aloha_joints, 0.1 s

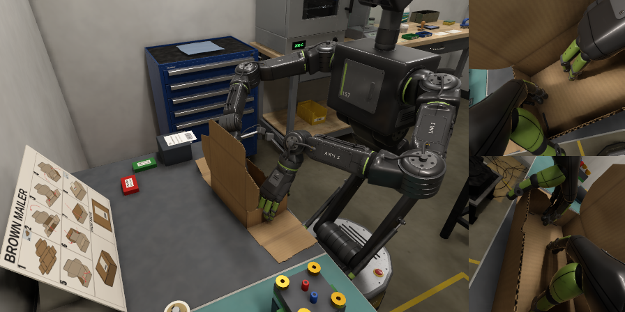R joints 78 29 -95 80 100 -40 -30, 532 -33 13, 3 5 -100, 32 95 6, 96, tips 14 -17 119, 24 106 124, 6 107 125, -10 40 66, -21 39 59. L joints 74 33 -86 101 55 -80 80, 486 94 30, -24 -9 -97, -96 -14 25, 86, tips 12 7 124, 21 -96 126, 6 -92 126, -15 -95 121, -27 -94 107. Torso joints 422. Base. Camera 912 670 687, -38 -74 -56, -88 47 -3
[1.299, 0.582, -1.505, 1.770, 0.963, -1.399, 1.394, 0.90, 0.012, 0.007, 0.124, 0.021, -0.096, 0.126, 0.006, -0.092, 0.126, -0.015, -0.095, 0.121, -0.027, -0.094, 0.107, 1.357, 0.514, -1.661, 1.396, 1.740, -0.699, -0.517, 1.00, 0.014, -0.017, 0.119, 0.024, 0.106, 0.124, 0.006, 0.107, 0.125, -0.010, 0.040, 0.066, -0.021, 0.039, 0.059, 0.422, 0.000, 0.000, 0.000]

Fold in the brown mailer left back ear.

[1.286, 0.578, -1.506, 1.735, 0.977, -1.382, 1.379, 0.89, 0.015, 0.003, 0.125, 0.021, -0.097, 0.126, 0.004, -0.098, 0.126, -0.013, -0.094, 0.121, -0.027, -0.094, 0.107, 1.358, 0.498, -1.679, 1.373, 1.735, -0.729, -0.507, 0.98, 0.014, -0.015, 0.120, 0.023, 0.106, 0.124, 0.005, 0.095, 0.128, -0.010, 0.040, 0.067, -0.021, 0.039, 0.059, 0.422, 0.000, 0.000, 0.000]
